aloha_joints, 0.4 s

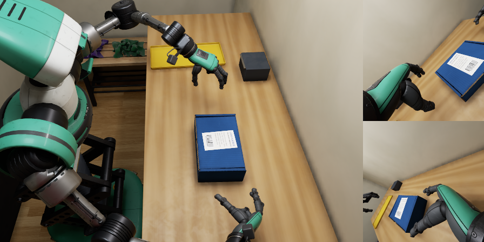R joints 47 29 10 66 86 -94 24, 580 -284 993, -24 94 -25, 95 17 -27, 96, tips 15 -12 123, 24 106 124, 6 106 126, -10 40 66, -21 39 59. L joints 95 54 -73 115 64 -70 45, 545 123 1051, 14 -5 -99, -94 30 -15, 80, tips 15 1 124, 24 -94 125, 7 -94 125, -10 -40 66, -22 -39 60. Torso joints 230. Base. Camera 398 -630 1775, 4 63 -78, 100 -6 0
[1.666, 0.949, -1.277, 2.009, 1.109, -1.229, 0.788, 0.83, 0.015, 0.001, 0.124, 0.024, -0.094, 0.125, 0.007, -0.094, 0.125, -0.010, -0.040, 0.066, -0.022, -0.039, 0.060, 0.813, 0.508, 0.175, 1.157, 1.498, -1.647, 0.420, 1.00, 0.015, -0.012, 0.123, 0.024, 0.106, 0.124, 0.006, 0.106, 0.126, -0.010, 0.040, 0.066, -0.021, 0.039, 0.059, 0.230, 0.000, 0.000, 0.000]

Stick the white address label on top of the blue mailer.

done
